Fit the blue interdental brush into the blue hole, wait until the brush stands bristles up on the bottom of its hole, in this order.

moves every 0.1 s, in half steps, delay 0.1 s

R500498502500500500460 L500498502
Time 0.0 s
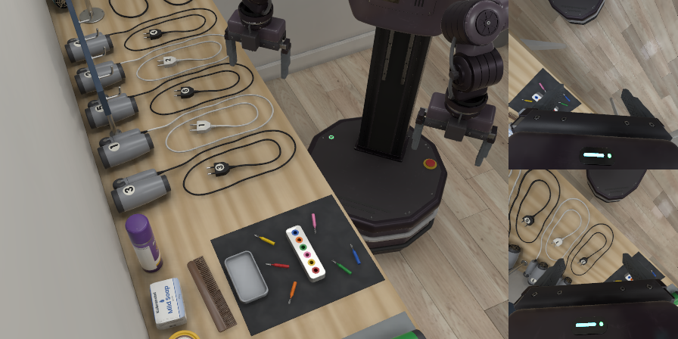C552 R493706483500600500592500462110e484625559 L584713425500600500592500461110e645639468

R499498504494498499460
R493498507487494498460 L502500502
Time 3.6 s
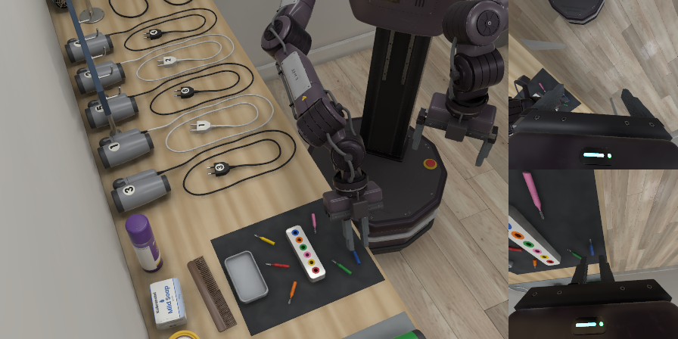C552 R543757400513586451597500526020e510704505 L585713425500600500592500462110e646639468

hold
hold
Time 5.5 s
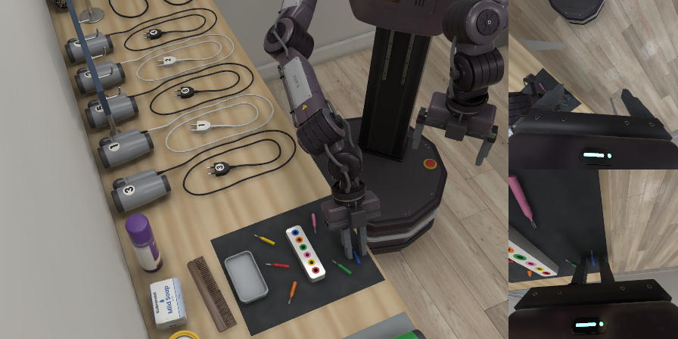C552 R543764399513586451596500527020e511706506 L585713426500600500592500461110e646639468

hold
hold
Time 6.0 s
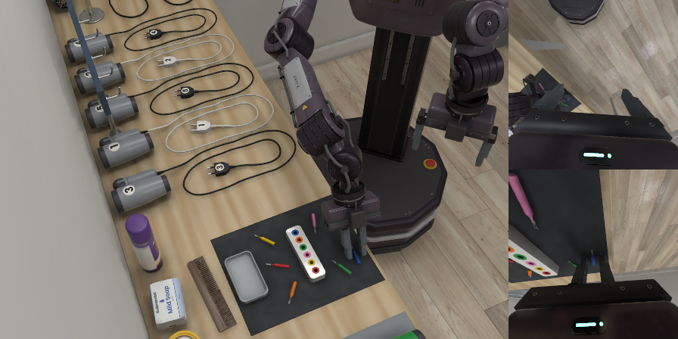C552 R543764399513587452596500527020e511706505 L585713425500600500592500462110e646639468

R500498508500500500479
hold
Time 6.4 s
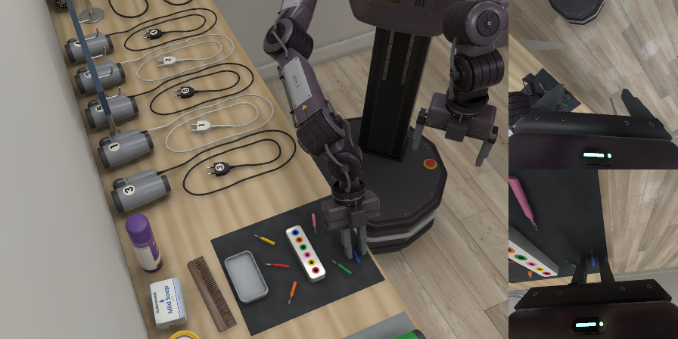C552 R543764400513587452596500527012e511706506 L585713425500600500592500462110e646639468

hold
hold
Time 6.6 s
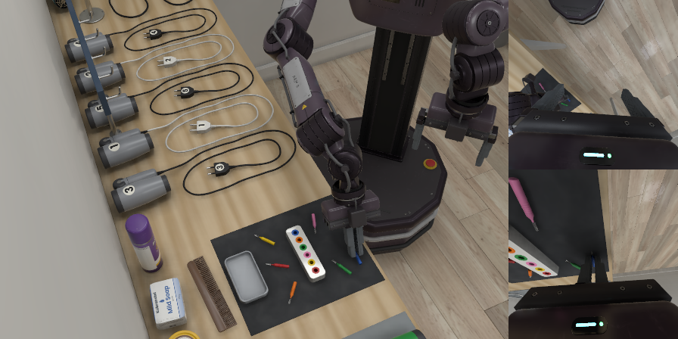C552 R543764400513587452596500527005e511706506 L585713425500600500592500462110e646639468

R499496504
R497482505500498502500
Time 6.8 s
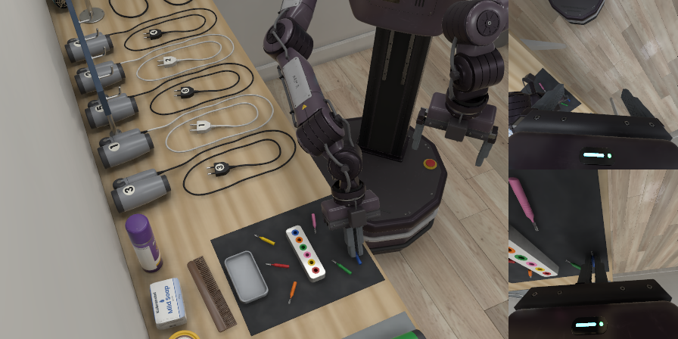C552 R543764400513587452596500527005e511706506 L585713425500600500592500462110e646639468

R495468505499496504500
R491458508499488515500
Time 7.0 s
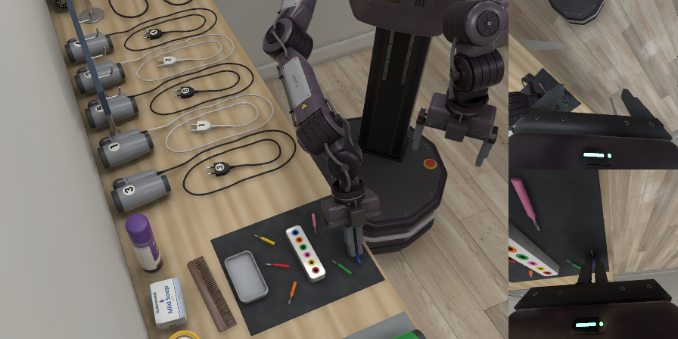C552 R542763400513587452596501527005e510706506 L584713425500600500592500462110e646639468

R486458513499478527500
R480462514501470536500
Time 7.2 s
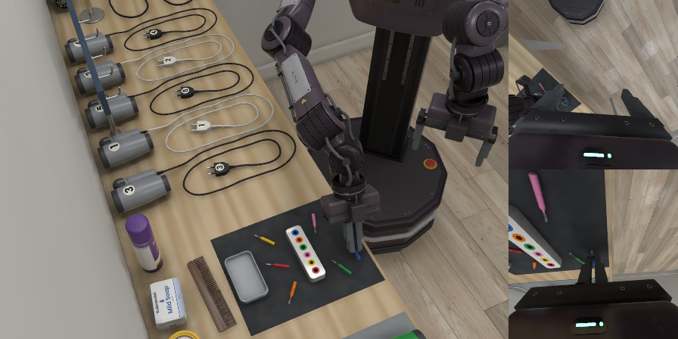C552 R541757400509587452594509533005e509702505 L584713425500600500592500462110e646639468

R476472515502466540500
R476482515502466542500
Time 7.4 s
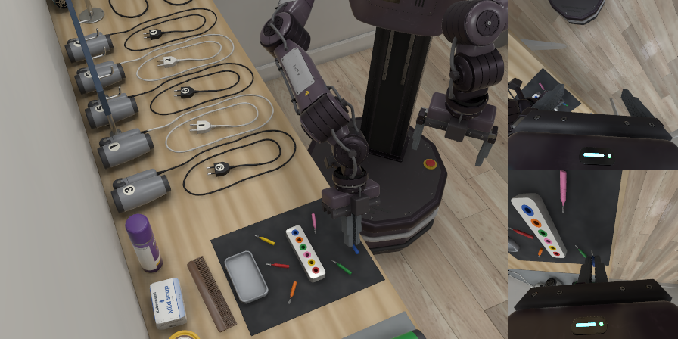C552 R539755402504588453589519542005e509700504 L585713425500600500592500462110e646639468

R474490515502466542500
R472492516504466544500
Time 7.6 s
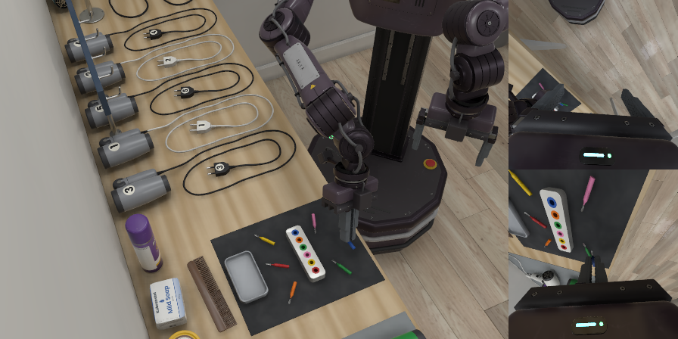C552 R536753403494588453575535556005e508697504 L585713425500600500592500462110e646639468

R472494514506466544500
R474494513508466543500
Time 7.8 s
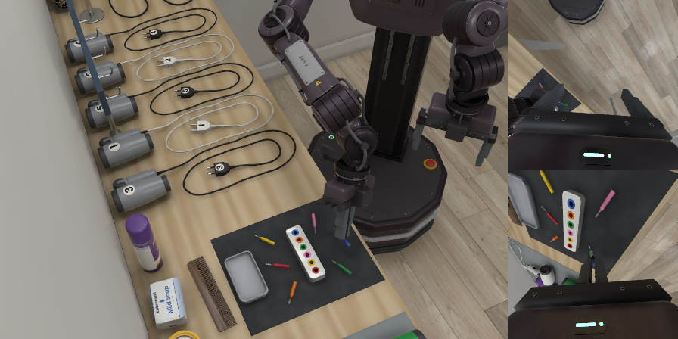C552 R533752404485587453560546566005e508694503 L584713425500600500592500462110e646639468

R474494513508466543500
R474494513508466543500
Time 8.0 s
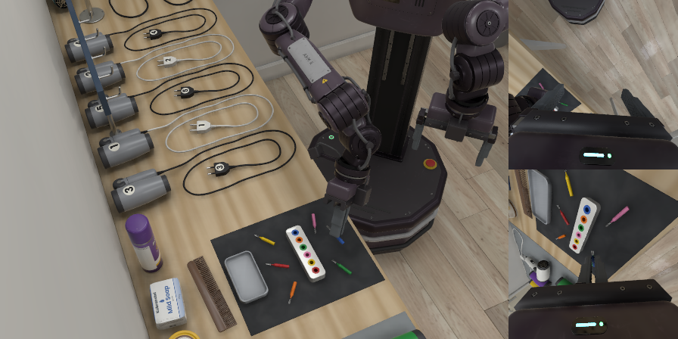C552 R530751405477585454543552574005e509692503 L585713425500600500592500462110e646639468

R472496514508468543500
R472496514510468543500
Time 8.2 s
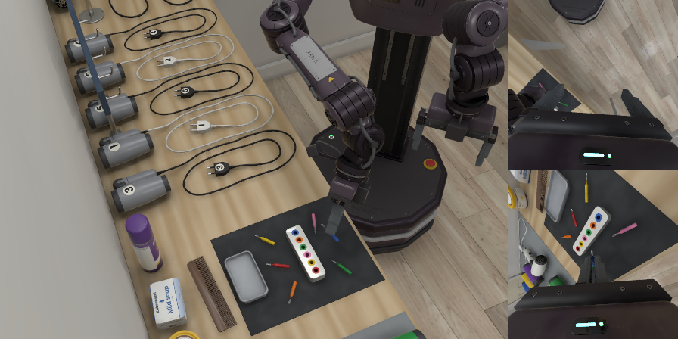C552 R528751406471583453528554579005e508692503 L585713425500600500592500462110e646639468

R472496514510468543500
R472496512510468543500
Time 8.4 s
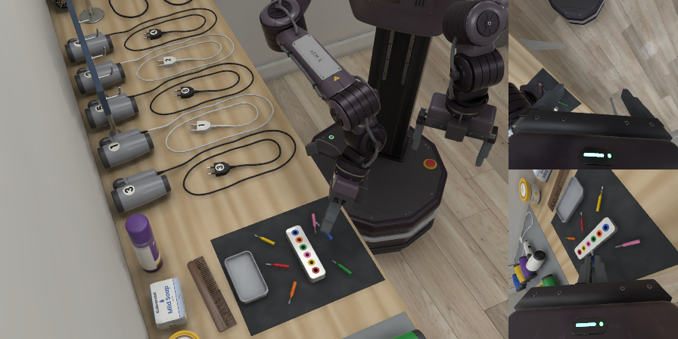C552 R525751407463580452509554584005e508690502 L585713425500600500592500462110e646639468

R472498512513470544500
R474500513515470544500
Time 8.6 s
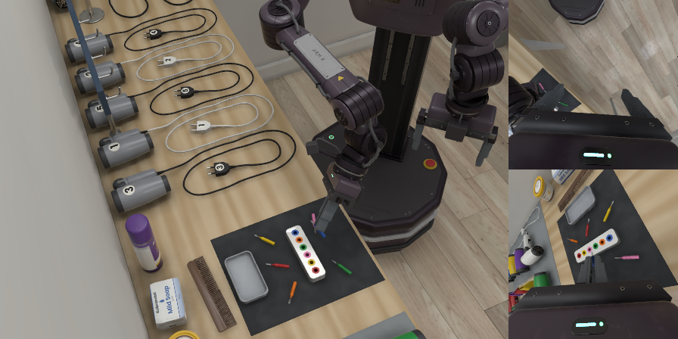C552 R521751408454573450484549586005e507688503 L585713425500600500592500462110e646639468

R476500513515470544500
R474504513514470542500e500484500
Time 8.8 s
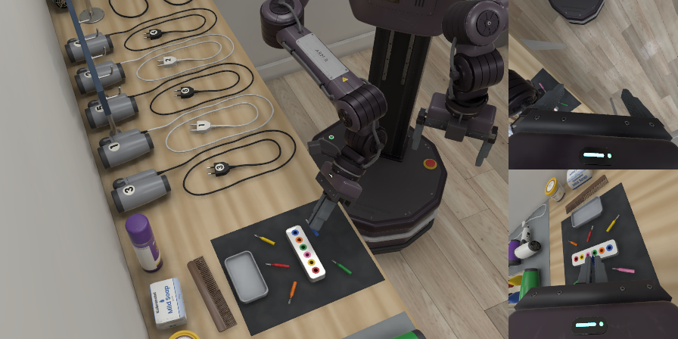C552 R519751409450569449471542586005e507688503 L585713425500600500592500462110e646639468

R476506513514470542500e498484498
R478506512513474538500
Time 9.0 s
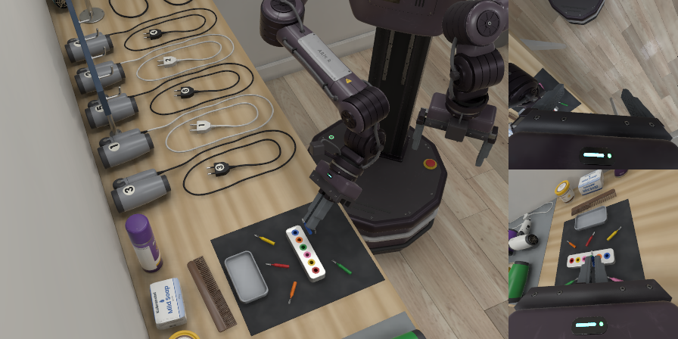C552 R516752410445564446454531583005e507686503 L585713425500600500592500462110e646639468

R482508512513478534500
R485506509512482528500
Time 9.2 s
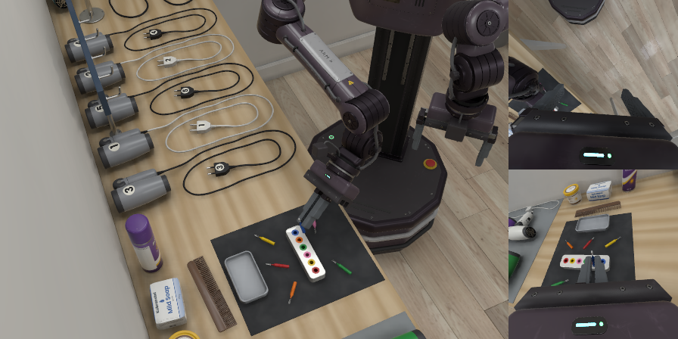C552 R514752411441558443442519579005e506685503 L585713425500600500592500462110e646639468

R489504508508486521500
R493502507505490515500
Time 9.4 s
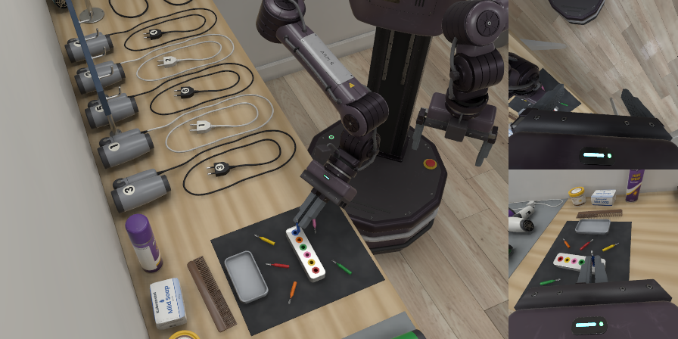C552 R512753412439553441434506575005e506684503 L585713425500600500592500462110e646639468

R495502505504494509500
hold
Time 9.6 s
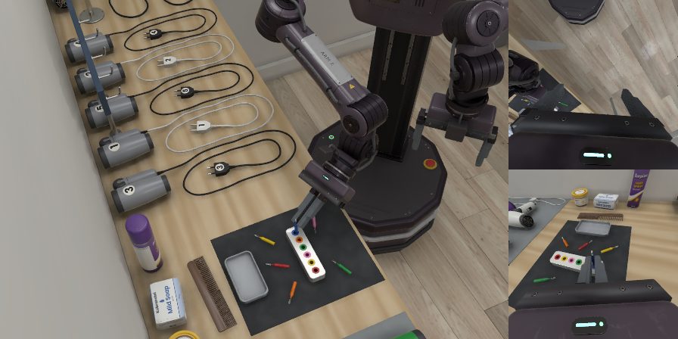C552 R511754413438551440431501572005e506684503 L585713425500600500592500462110e646639468

hold
R499498504500500500500
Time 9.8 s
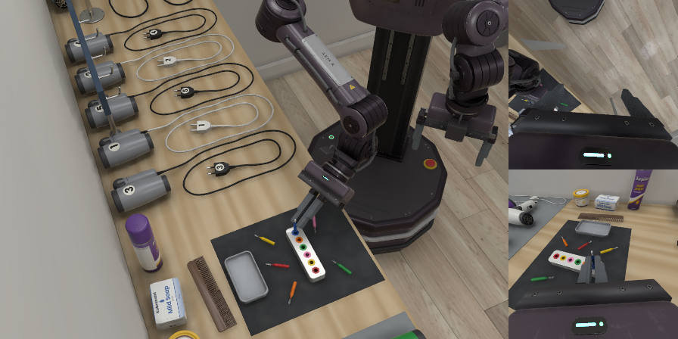C552 R511754413438550440430500572005e506684503 L585713425500600500592500462110e646639468

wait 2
R500502502
R500504502
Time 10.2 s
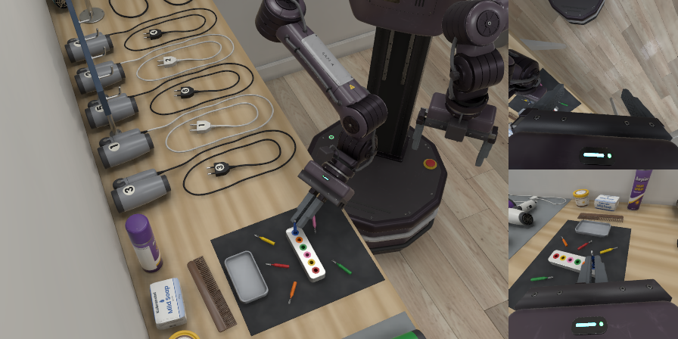C552 R511754413438550440431500572005e506684503 L585713425500600500592500462110e646639468

R501506504
R499506504
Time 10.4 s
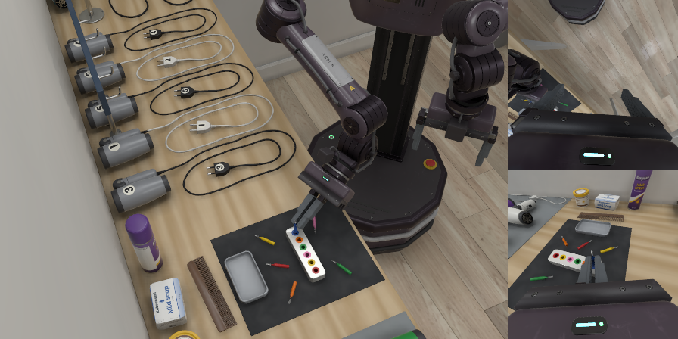C552 R511755413438551440430500572005e507684503 L585713425500600500592500462110e646639468

R499506504
R499510504
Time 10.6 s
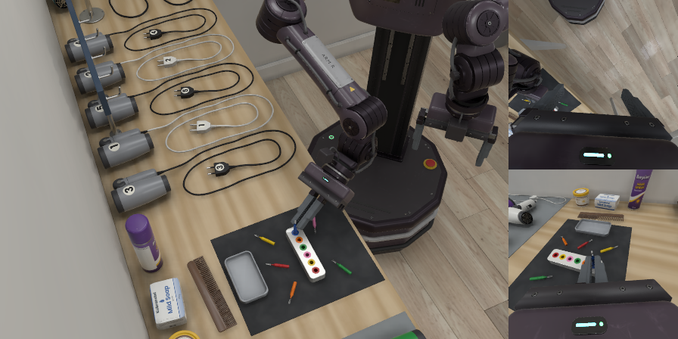C552 R511755413438550440430500572005e507685503 L585713425500600500592500462110e646639468

R498510502
R500508502
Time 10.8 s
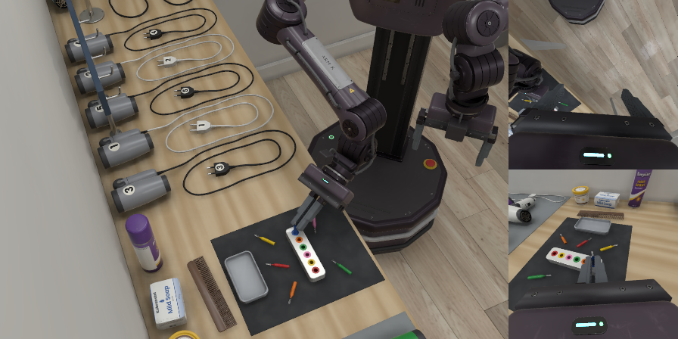C552 R511757413438551440431500572005e507685502 L585713425500600500592500462110e646639468

R501506504
R499504504
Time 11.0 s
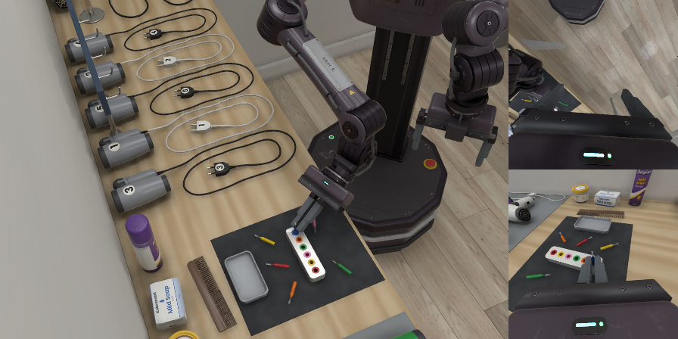C552 R511758413438550440431500572005e507686502 L585713425500600500592500462110e646639468

R499504504
hold
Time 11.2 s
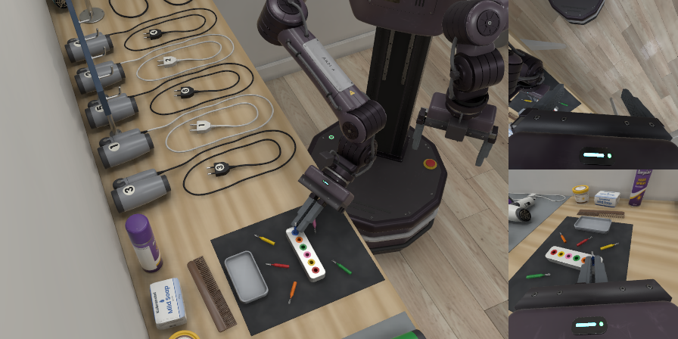C552 R511758413438550440430500572005e507686502 L585713425500600500592500462110e646639468

hold
R498498502500500500500
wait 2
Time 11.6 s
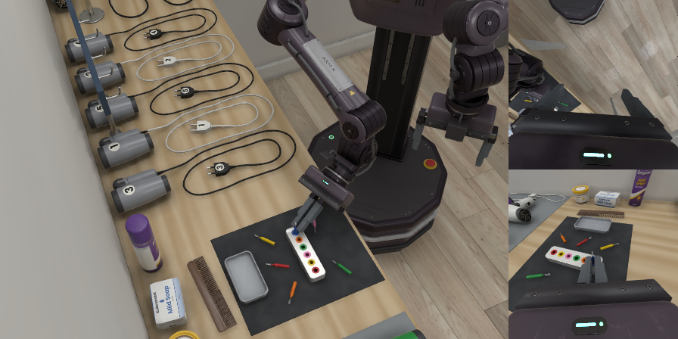C552 R511758413438550440430500572005e507686502 L585713425500600500592500461110e645639468

hold
R498498502500500500519
hold
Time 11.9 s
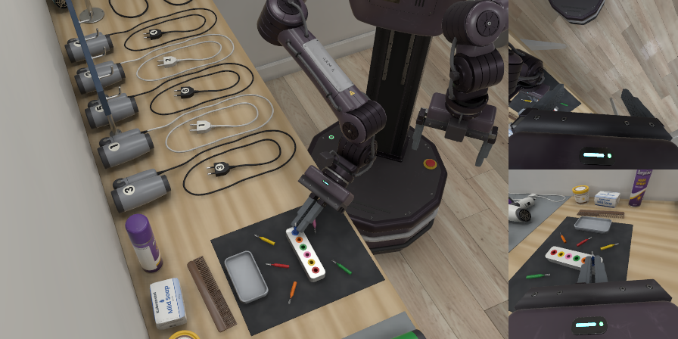C552 R511758413438550440431500572005e507686502 L585713425500600500592500462110e646639468

hold
hold
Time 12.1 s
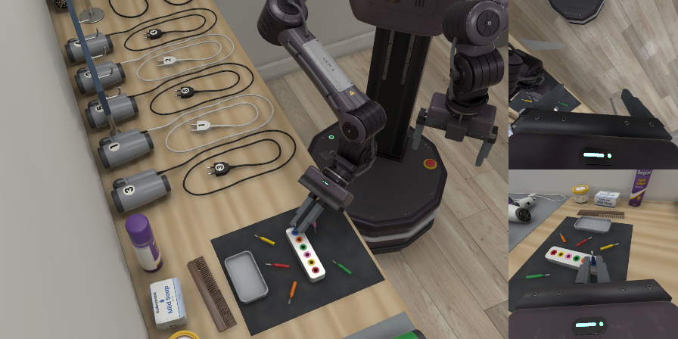C552 R511758412438550440431500572024e507686502 L585713425500600500592500462110e646639468

R501498504
R501490506
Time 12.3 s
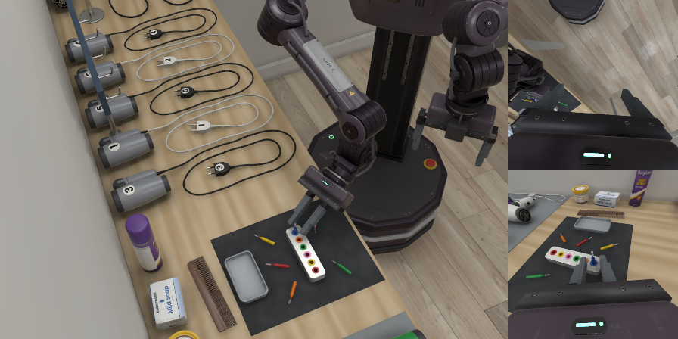C552 R511758412438550440431500572024e507686502 L584713425500600500592500462110e646639468

R501476506
R501452506
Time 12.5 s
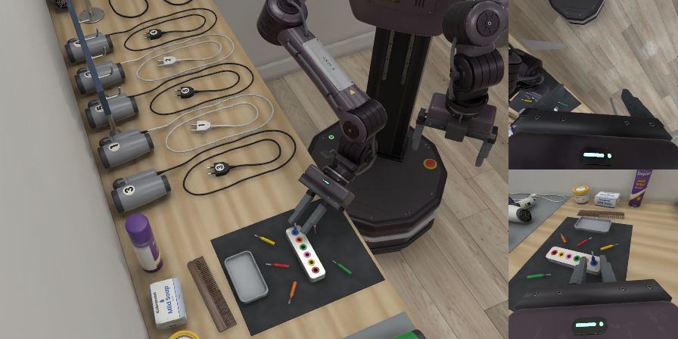C552 R511757413438550440430500572024e507686502 L585713425500600500592500462110e646639468

R503430507
R506420509
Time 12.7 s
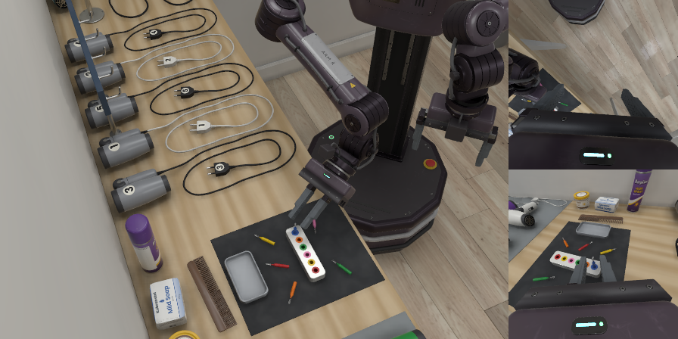C552 R512751413438550440430500572024e506684503 L584713425500600500592500462110e646639468

R504418509
R503430507
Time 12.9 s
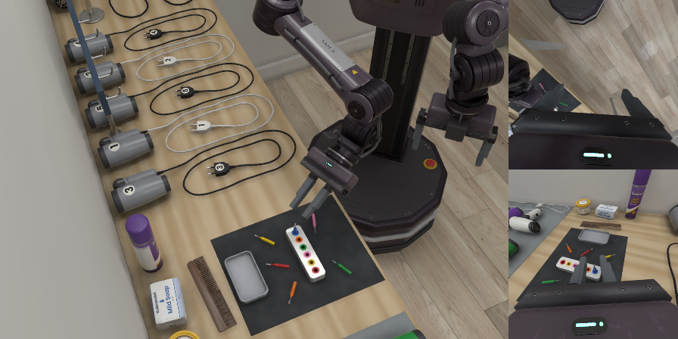C552 R512739414438550439430500572024e504678503 L585713425500600500592500462110e646639468

R503450506e505468503
R501474504e509476496
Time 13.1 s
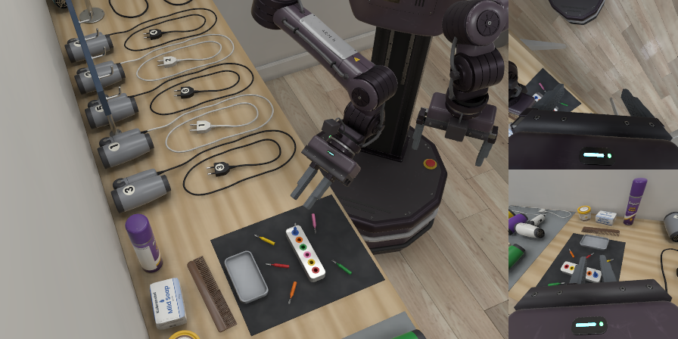C552 R513734414438550440430500572024e504674504 L584713425500600500592500462110e646639468

R501488504
hold
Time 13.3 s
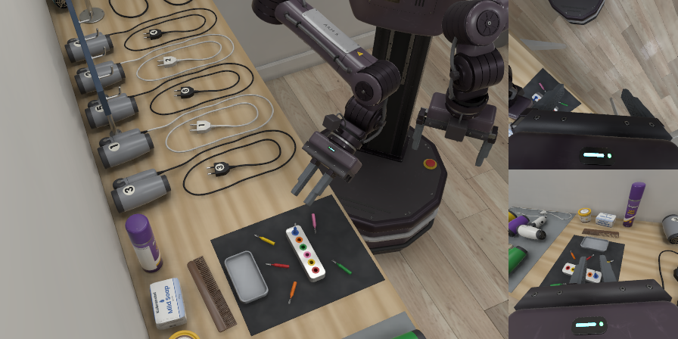C552 R513733414438550440430500572024e505673504 L585713425500600500592500461110e646639468

R498500502
hold
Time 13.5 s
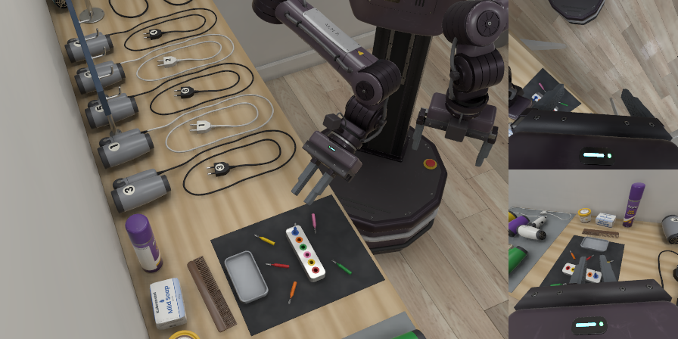C552 R513732414438550440430500572024e505672504 L585713425500600500592500462110e646639468

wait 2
R499496504
R499496506
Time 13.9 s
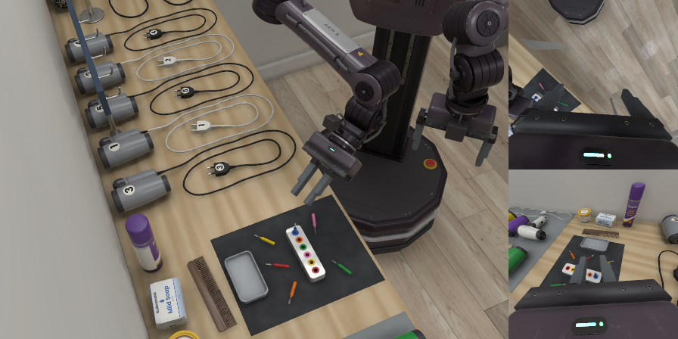C552 R513733414438550440431500572024e505673503 L585713425500600500592500462110e646639468

hold
R499498504
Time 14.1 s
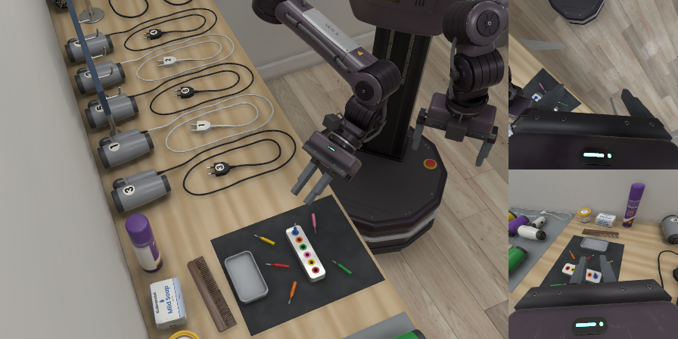C552 R513732415438550440430500572024e505672504 L585713425500600500592500462110e646639468

hold
hold
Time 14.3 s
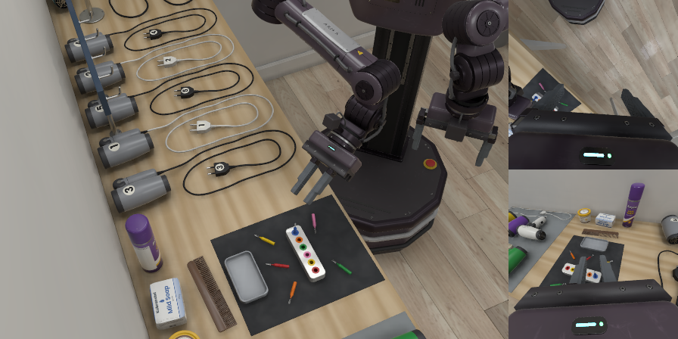C552 R513732415438550440430500572024e504672504 L585713425500600500592500462110e646639468

hold
hold
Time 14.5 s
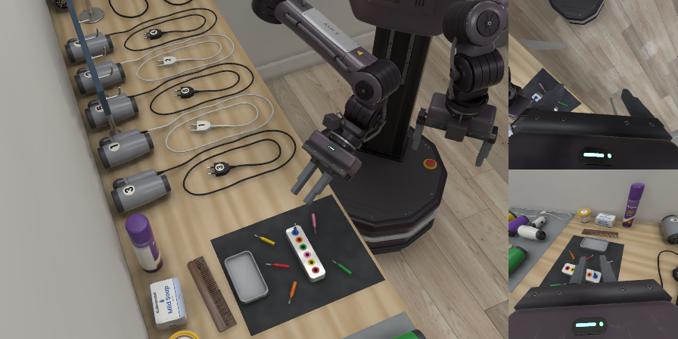C552 R513732415438550440430500572024e504672504 L585713425500600500592500462110e646639468

hold
hold
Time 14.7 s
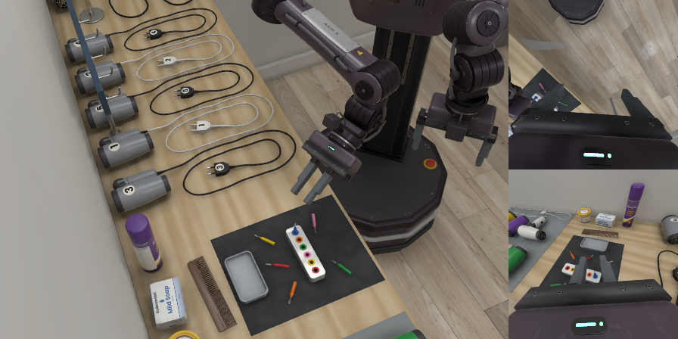C552 R513732415438550440431500572024e504672504 L585713425500600500592500462110e646639468

hold
hold
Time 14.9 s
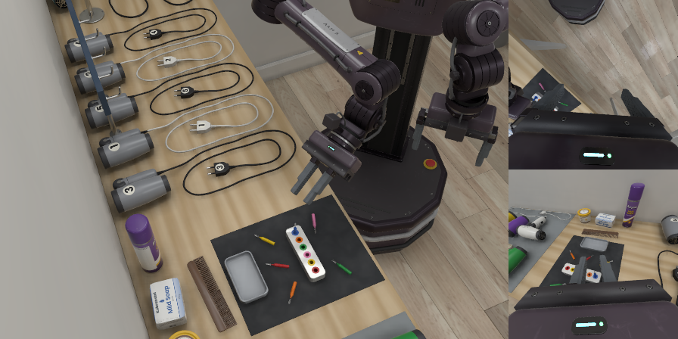C552 R513732415438550440431500572024e504672504 L585713425500600500592500462110e646639468

hold
hold
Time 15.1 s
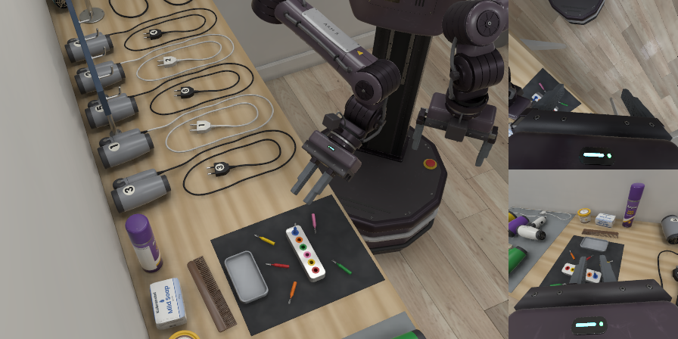C552 R513732415438550440431500572024e504672504 L585713425500600500592500462110e646639468

hold
hold
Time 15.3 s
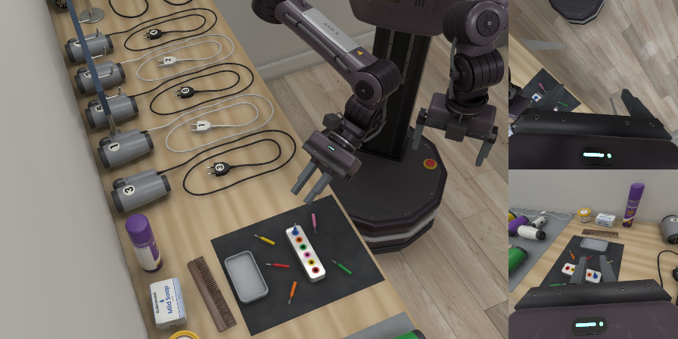C552 R513732415438550440431500572024e505672504 L585713425500600500592500462110e646639468

hold
hold
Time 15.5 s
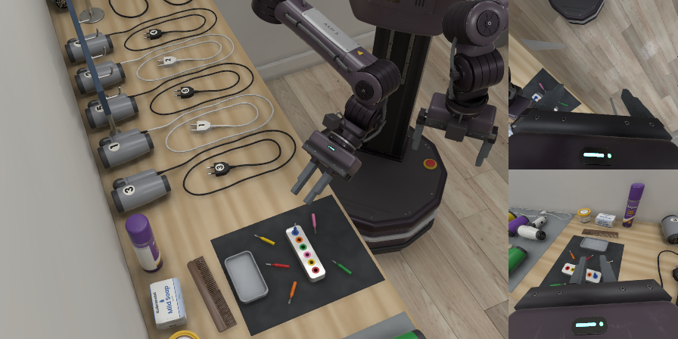C552 R513732415438550440430500572024e505672504 L585713425500600500592500462110e646639468

hold
hold
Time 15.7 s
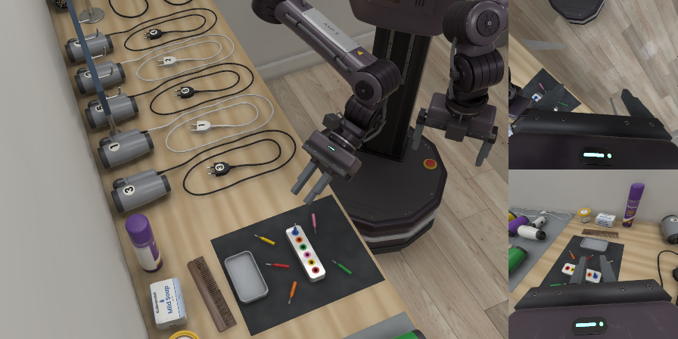C552 R513732415438550440430500572024e505672504 L585713425500600500592500462110e646639468

done
